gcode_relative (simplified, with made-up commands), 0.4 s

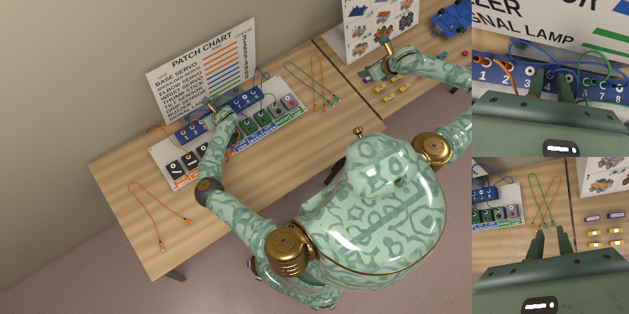R 416 -399 251, 49 4 -87, 7 -100 -1, 26. L 654 113 58, 58 0 -82, -1 -100 -1, 26. Base. Camera 35 424 1412, 29 -21 -93, -55 -83 1

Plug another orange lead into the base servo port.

T2 G91 G1 X-31.8 Y6.5 Z53.4 A-1.7 B2.7 C-0.1 S25.5
